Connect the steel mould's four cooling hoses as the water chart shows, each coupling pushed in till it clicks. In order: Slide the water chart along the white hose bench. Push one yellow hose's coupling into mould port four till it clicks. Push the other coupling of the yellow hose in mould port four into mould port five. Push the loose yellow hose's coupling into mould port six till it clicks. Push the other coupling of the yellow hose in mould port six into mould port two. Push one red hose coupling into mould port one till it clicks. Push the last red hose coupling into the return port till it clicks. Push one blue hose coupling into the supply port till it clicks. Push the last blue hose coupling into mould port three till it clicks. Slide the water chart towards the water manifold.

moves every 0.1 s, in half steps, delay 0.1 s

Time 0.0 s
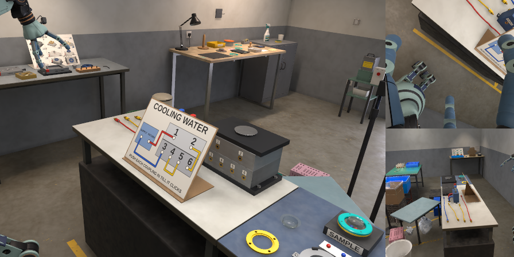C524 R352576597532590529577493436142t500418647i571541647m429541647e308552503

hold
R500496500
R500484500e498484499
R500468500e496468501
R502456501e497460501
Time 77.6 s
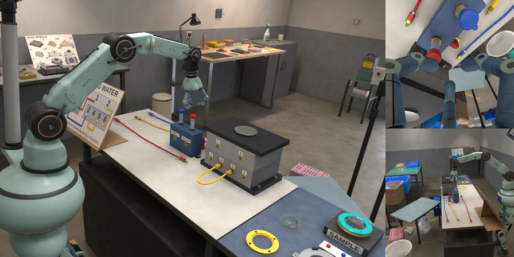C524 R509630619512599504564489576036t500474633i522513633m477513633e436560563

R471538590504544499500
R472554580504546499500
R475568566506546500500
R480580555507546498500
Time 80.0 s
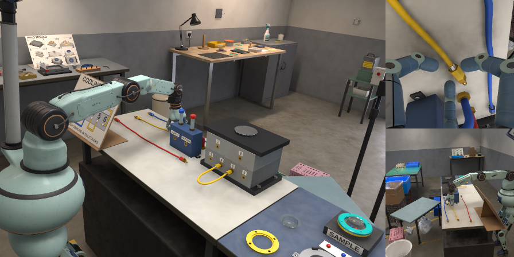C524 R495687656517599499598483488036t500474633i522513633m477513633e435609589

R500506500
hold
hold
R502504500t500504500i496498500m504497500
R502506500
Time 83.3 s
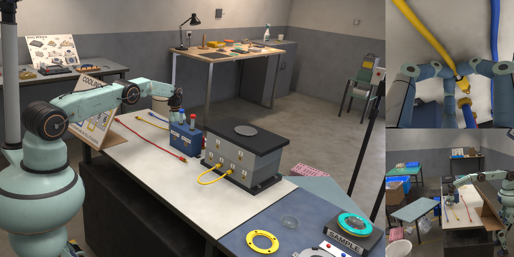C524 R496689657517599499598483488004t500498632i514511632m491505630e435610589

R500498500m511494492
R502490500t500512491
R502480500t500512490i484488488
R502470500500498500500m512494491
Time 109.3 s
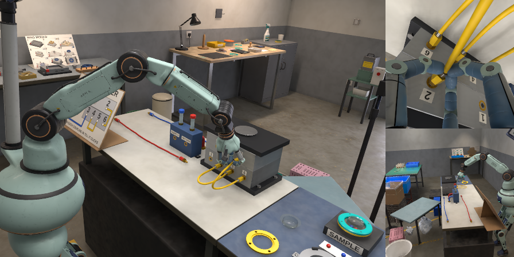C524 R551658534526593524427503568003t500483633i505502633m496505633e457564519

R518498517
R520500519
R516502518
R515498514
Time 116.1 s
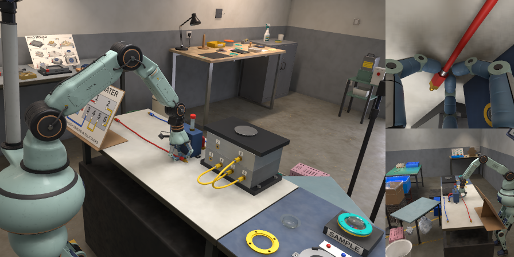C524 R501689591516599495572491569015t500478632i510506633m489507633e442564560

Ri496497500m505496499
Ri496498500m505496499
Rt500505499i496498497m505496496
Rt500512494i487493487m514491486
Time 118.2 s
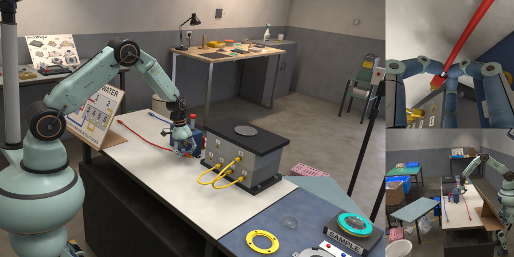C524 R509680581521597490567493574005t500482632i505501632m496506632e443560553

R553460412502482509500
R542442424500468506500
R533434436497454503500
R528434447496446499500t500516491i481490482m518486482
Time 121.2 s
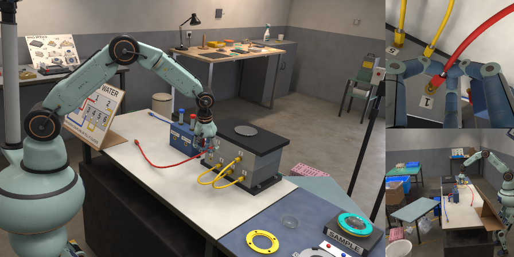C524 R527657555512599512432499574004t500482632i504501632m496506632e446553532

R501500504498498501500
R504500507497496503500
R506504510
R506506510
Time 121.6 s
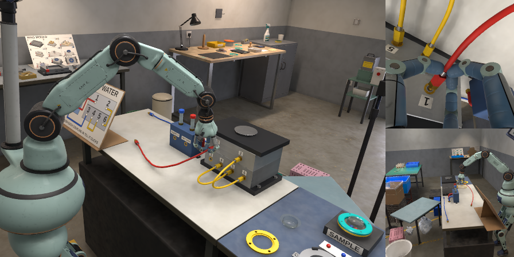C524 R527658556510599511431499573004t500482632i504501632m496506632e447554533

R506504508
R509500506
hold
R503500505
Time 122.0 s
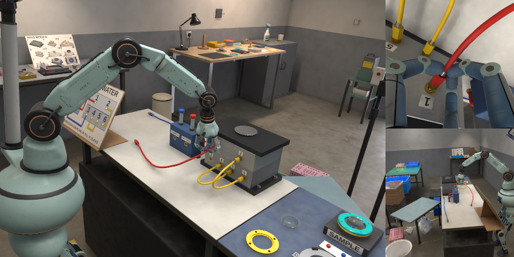C524 R528658557510599511431499573004t500482632i504501632m496506632e448555534

hold
R503500503
hold
R505498505498496500500
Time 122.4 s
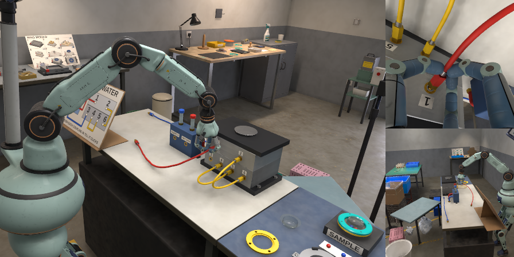C524 R528658557510599511431499573004t500482632i504501632m496506632e448555534

R508498508
R506500508505498495500
R503500503514498487500
R502498500517500484500
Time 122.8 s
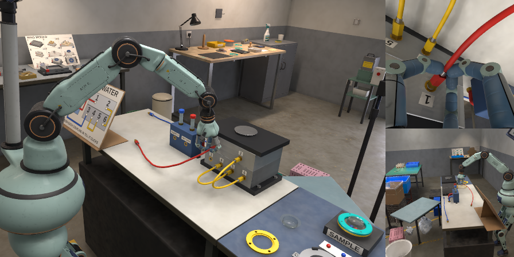C524 R529658558516597517430499572004t500482632i504501632m496506632e447554533

R501498502517500482500
R501500502517500482500t500521485m524483473
R502498500515500483500
R502496500509500490500i475487473
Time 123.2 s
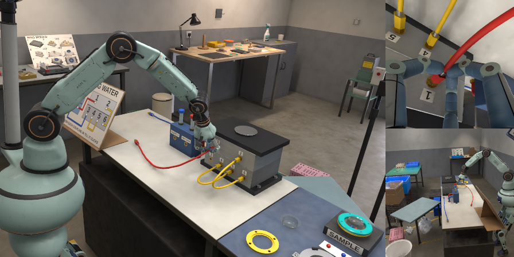C524 R529658558527592527430499572004t500482632i504501632m496506632e443550530

hold
hold
hold
R501498502498496501500
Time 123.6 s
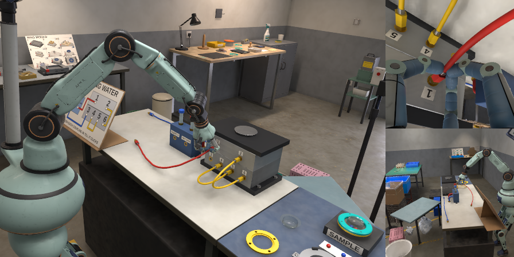C524 R529658558528592528430499572004t500482632i504501632m496506633e443549530

R502496500495494503500
R507496506497496503500
R512498511
R517498515
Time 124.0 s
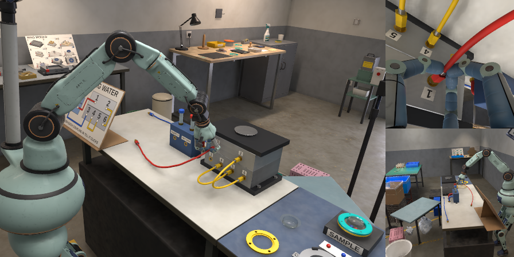C524 R530658558525593527429499570004t500482632i504501632m496506633e444550530

R518498519
R518498519
R513498514
R508498508
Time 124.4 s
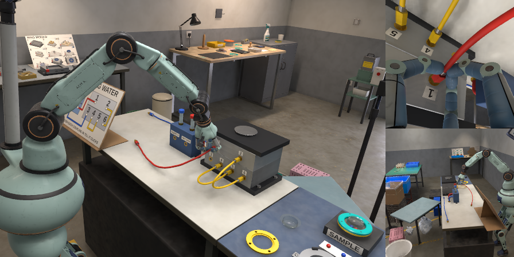C524 R531658559525593527429499571004t500482632i504501632m496506632e445551531

R501498502
R498498500
R497498497
R497498497
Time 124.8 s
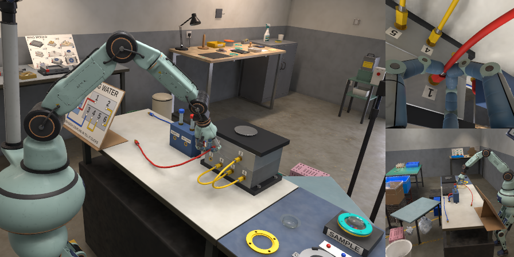C524 R531658559526593527429499570004t500482632i504501632m496506633e444550530

hold
Rm524483472
hold
R496500499t500521486i475487473m524483473
Rt500515491i484492483m515488482
R498500500t500503496i502503495m497498495
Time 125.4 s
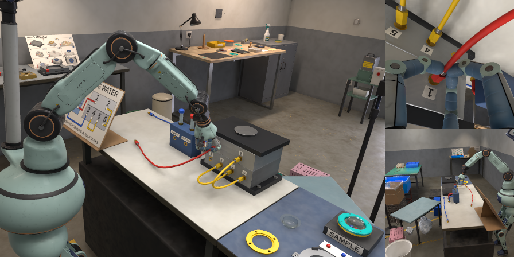C524 R530658559526593527429499570004t500482633i504501633m496506633e444550530

Rt500493500i516511500m483506500
R495498497t500491502i519511501m483507501
R493496494t500491502i519510502m485506502
R493494494t500496500i508504501
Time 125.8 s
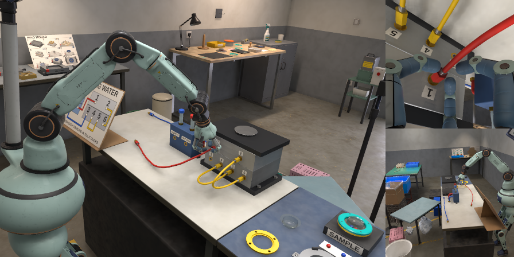C524 R530657558526593528429499570033t500474634i521512632m480512633e444550530

R492486492t500500499i502501500m497501500
R487478486
R482468481i499499500
R475464483500498502500
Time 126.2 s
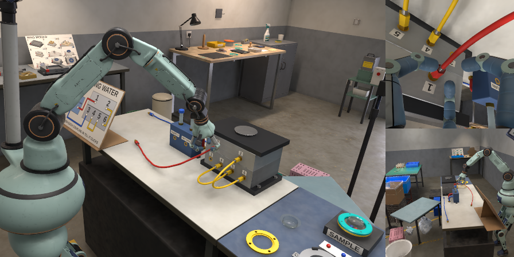C524 R527653556526593528429499570037t500474633i523513632m477513632e440546528

R457484499498496510500
R437512519496492516500
R427534535497490520500
R425548545497488522500
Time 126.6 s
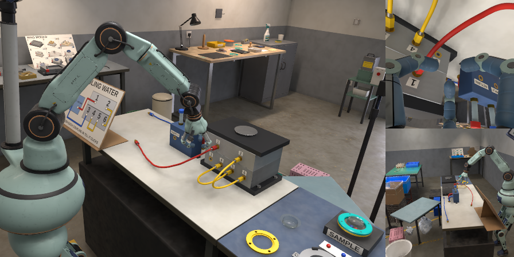C524 R514654559515595527426493566036t500474633i523513632m477513632e436543530

R424554549494488523500
R424554549494488523500
R434546541497490520500
R446538534498492516500
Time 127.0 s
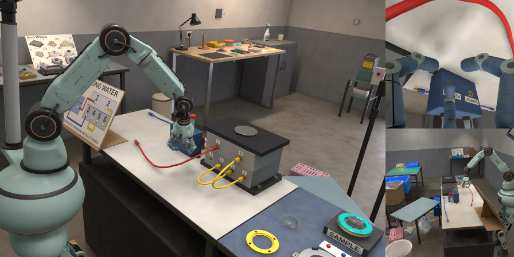C524 R498665569498597524422483560036t500474633i523513632m477513632e438546536

R459528525497494512500
R471520517498496508500
R485510511
hold
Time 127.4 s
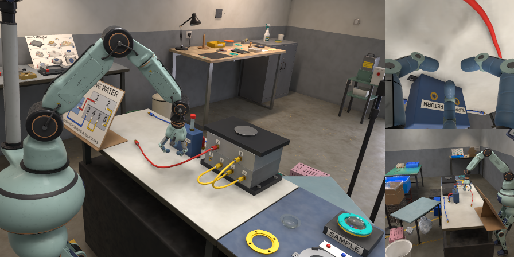C524 R491670573491597522421480558036t500474633i523513632m477513632e438548539

R500500500
hold
hold
B500502500
B500506500
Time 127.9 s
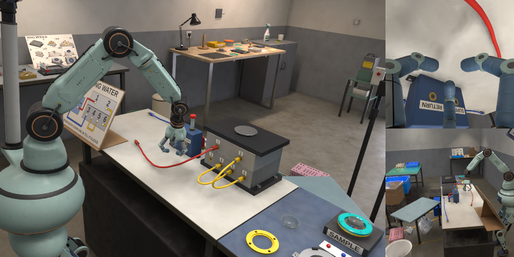C524 R490670573491597522421479558036t500474633i523513632m477513632e438548539

B500511500
B500516500
B500520500
B500523500
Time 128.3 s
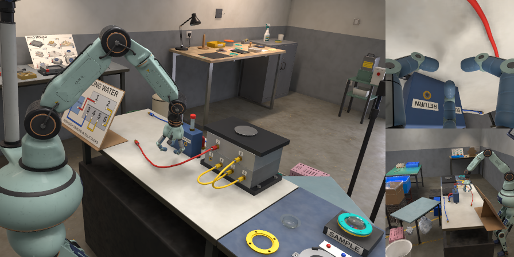C524 R486670578491597522421479558036t500474633i523513632m477513632e434548544

B500526500
B500529501
B500532501
B500534500
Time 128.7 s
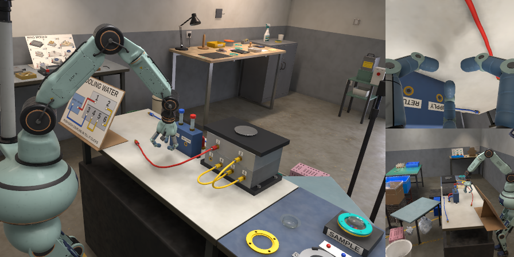C524 R478670587491597522421479558036t500474633i523513632m477513632e425548554

B501536500
R500500500 B501537500
B500537500
B500537500
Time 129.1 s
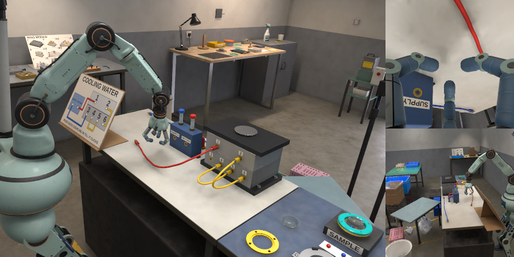C524 R467670600491597522421479558036t500474633i523513632m477513632e415548566

B500536501
B500535501
B500533500
B500531500
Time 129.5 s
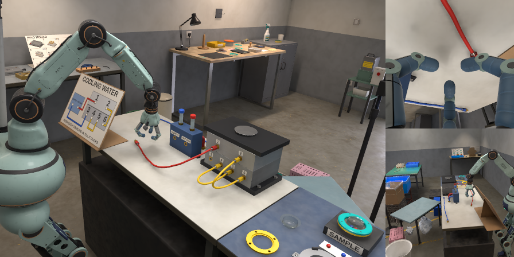C524 R456670611491597522421480558036t500474633i523513632m477513632e404548577

B500528500
B500525500
B500522500
B500518500
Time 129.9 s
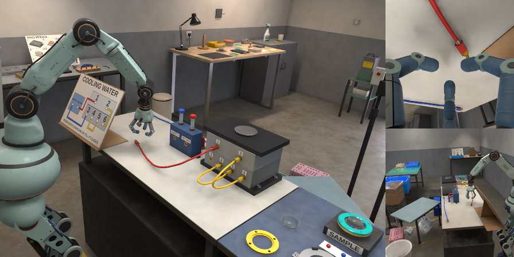C524 R449670620491597522421480558036t500474633i523513632m477513632e396548586

B500514500
R500500498500500502500 B500509500
B500504500
hold
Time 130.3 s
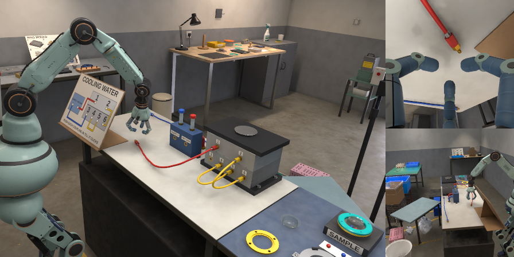C524 R445670623490597522421479558036t500474633i523513632m477513632e394548589

hold
hold
hold
R500516494500498500500
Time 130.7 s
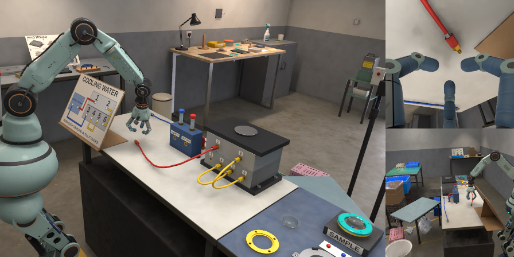C524 R446670623490597522421479558036t500474633i523513632m477513632e394548589

R498534485500496500500
R497546481500494500500
R497554479500494500500
R498550485
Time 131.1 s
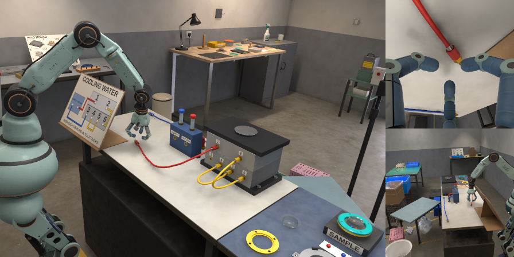C524 R445679619489597522419479555036t500474633i523513632m477513632e398553589

R500540494
R499532498
R500526498
R498516500
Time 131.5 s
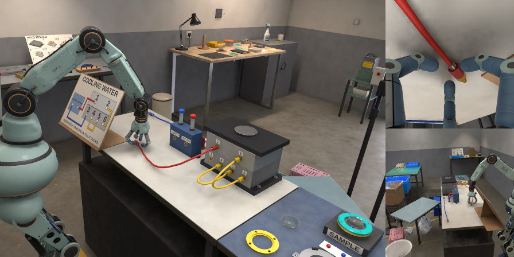C524 R445687618489597522419479554036t500474633i523513632m477513632e402557590

hold
R500500500
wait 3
R500502500t500505500i496498500m504498500
R500506500
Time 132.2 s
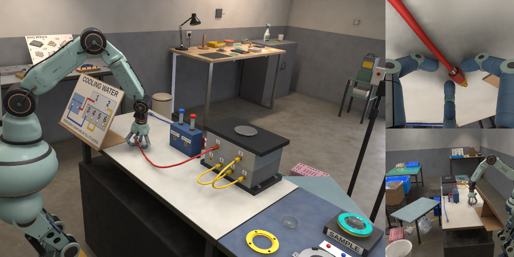C524 R445688618489597522419479555036t500474633i522513632m477513633e402558590

Ri496498500m504498500
Rt500502500i496498500m504498500
Rt500502500i496498500m504498500
Rt500503500i496498500m504498500
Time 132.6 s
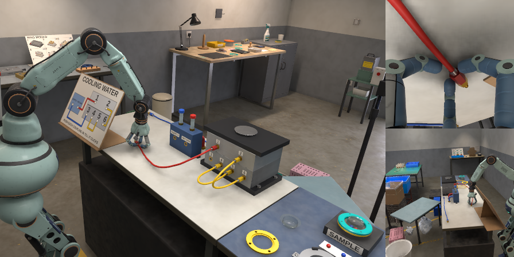C524 R445688618490597521419479555025t500480632i517510632m482510633e403558590

Rt500503501i498499500m504497500
Rt500503501i501500500m500501500
Rt500503501m499501500
Rt500504501
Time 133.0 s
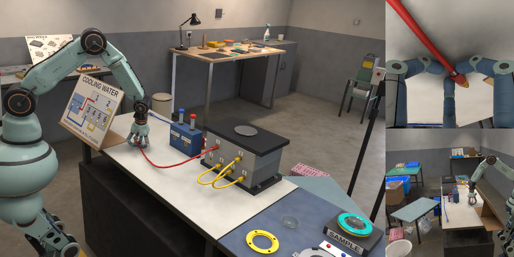C524 R445688618489597522419479555020t500484632i517509633m484509633e403558590

Rt500504500
Rt500504500
Rt500504500
Rt500504500
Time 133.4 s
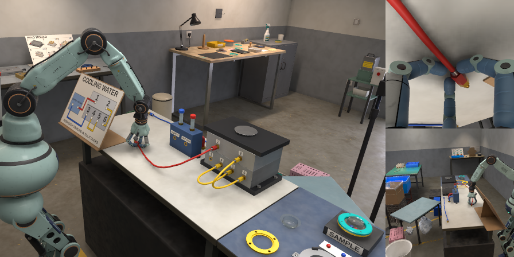C524 R445689618489597522419479555018t500489633i517509633m483510633e403558590

Rt500504500
Rt500505500
Rt500505500
Rt500505500i499500500
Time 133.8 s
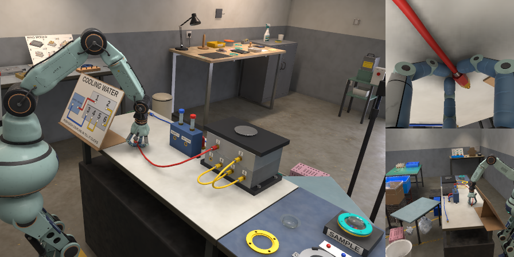C524 R445689618489597522419479555015t500493633i518510633m483510633e403558590

Rt500504499m501500499
Rt500507494i491494494m510495494
Rt500510491i485491490m515492490
Rm512493492
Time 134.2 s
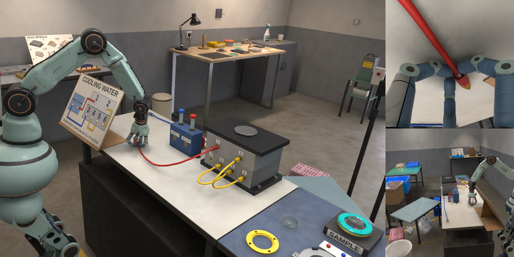C524 R445689618489597522419479555008t500497632i516511632m488507630e403558590

Ri488491492m507496496
hold
Rt500509494
Rm507496496
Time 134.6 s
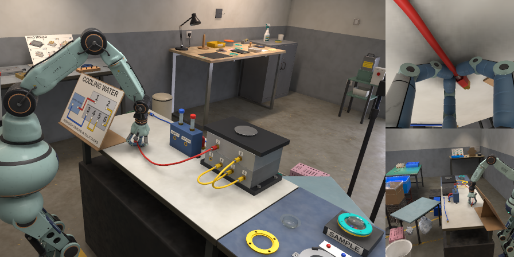C524 R445689618489597522419479555005t500498632i514510632m491505629e403558590

Ri488491492
hold
Rt500509493m508496495
hold
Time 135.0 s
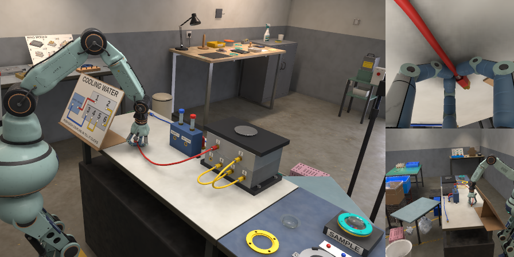C524 R445689618489597522419479555005t500498632i514511632m491505629e403558590

hold
R500492500
R500482502
R500476502
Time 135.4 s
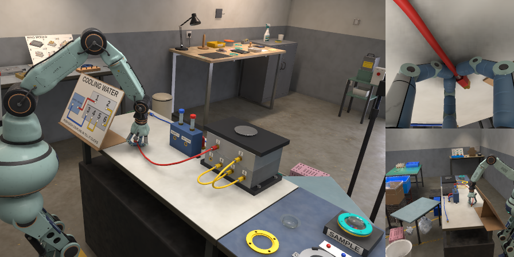C524 R445687618489597522419479555005t500498632i514511632m491505630e402557590

R500472498500504500500
R512466493500512500500
R527464484502522500500
R542470474502532500500
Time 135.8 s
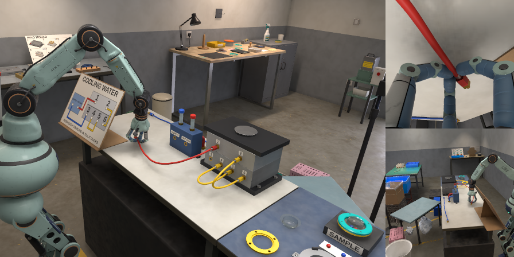C524 R447681617491597522423479560005t500498632i514511632m491505630e399553587

R554474466502542500500
R562478460502548500500t500511491i485489489m510494492
R565482457502550500500t500513489i483488487m512493490
R564486452502550499500t500515487i480486484m515492487
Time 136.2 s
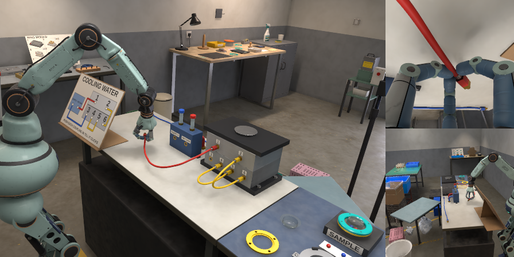C524 R461675608499597526450477584004t500498632i514510632m491505630e401553581

R563492448502550499500t500517485i478485481m517490485
R559500445502550499500t500518484i476484479m519489483
R560504443500550498500t500519483i475483478m520488481
R558506443500550498500t500517484i477484479m518489482
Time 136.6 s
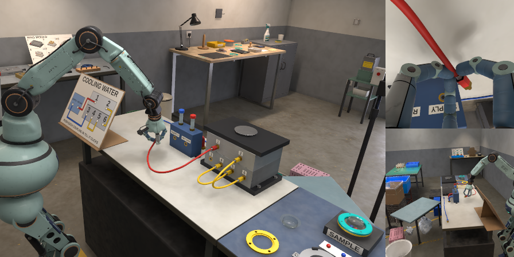C524 R473674597509596526480476595003t500499632i514511632m492505630e405555576

R555508446501548496500t500514488i481486485m514491487
R550506457501542496500t500514489i481487486
R543506470500536498500t500515487i480486484m515491486
R532506489500526498500
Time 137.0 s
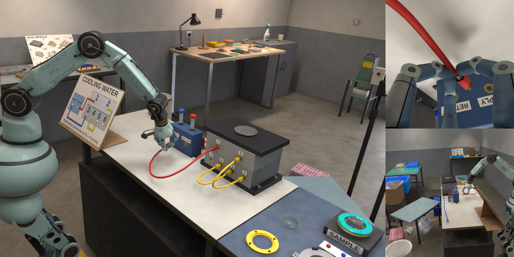C524 R485675587519596523513475596003t500499632i514510632m492505631e409559572

R524504504500518498500t500512490i483488488m512493490
R511504507t500510493i487490491m508495493
hold
hold
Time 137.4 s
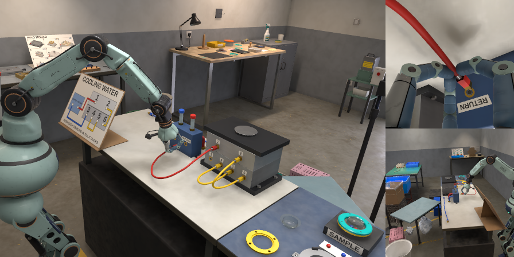C524 R489676587521595521524474594004t500499633i514510632m491505631e410561572

Ri486490491
hold
hold
hold
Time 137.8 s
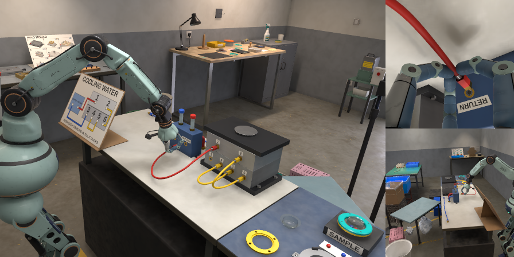C524 R489676587522595521523474594004t500499633i514510633m491505631e410561572

R502500500500502500500
R503498503
R509498506497504503500
R515498508495506505500
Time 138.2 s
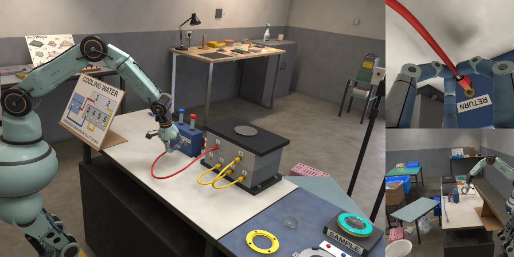C524 R491676587521596519526476594004t500499633i514510633m491505631e410561573

R518498509494506507500
R515496506494506507500
R508498502
hold
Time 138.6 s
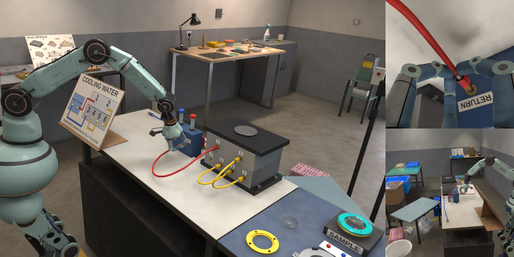C524 R493676588518597515530480593004t500499633i514510633m491505631e412564575

hold
R503500503
R509500506
R508502508500498500500
R507506506
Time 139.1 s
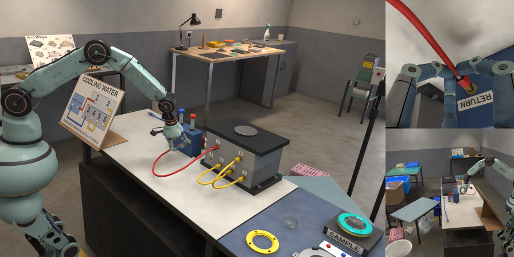C524 R494676589518597515530480593004t500499633i514510633m491505631e412565575

R509504506
R511500507
hold
Rt500513490i483489488m511493490
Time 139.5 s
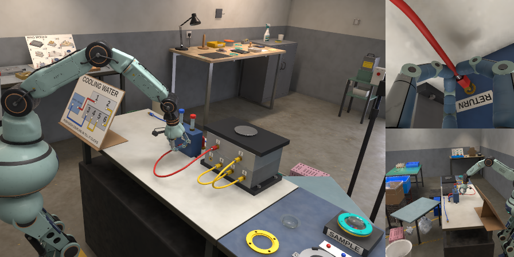C524 R496676590518597515529480594004t500498633i514510633m491505631e413567576

Rt500514488i481487485m514492488
R503500503t500516486i479486483m516491486
Rt500519482i476484478m519489481
R504498507498502501500t500520481i474483476m521488479
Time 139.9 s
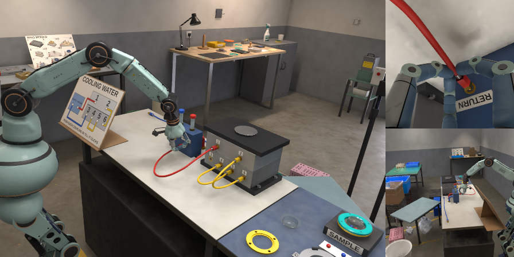C524 R496676590518597515529480594003t500499633i514510632m491505631e413567576

R508496510m521488478
R513498514498502501500
R514500516
R518500517
